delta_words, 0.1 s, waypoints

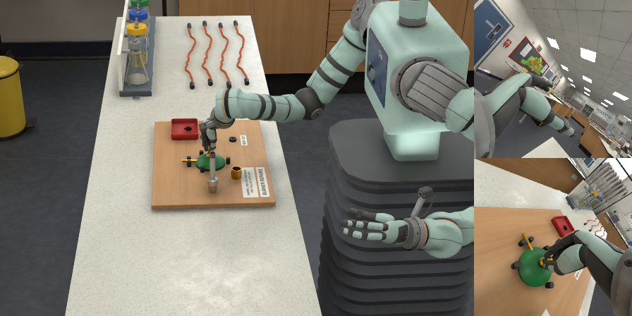R -58 1076 1884, 0 100 -1, -44 1 90, 5, tips 13 31 104, 20 48 105, 4 49 105. L 228 854 1233, -95 -11 29, 25 30 92, 81, tips 13 10 103, 18 -89 104, 3 -89 105. Base. Camera 1145, 1 51 86, 100 -1 0

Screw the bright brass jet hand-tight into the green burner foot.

R up 1 tipaway 1 cw 1 close 5t500501500i500500499m500499499 L away 1 tipaway 0 B500500500
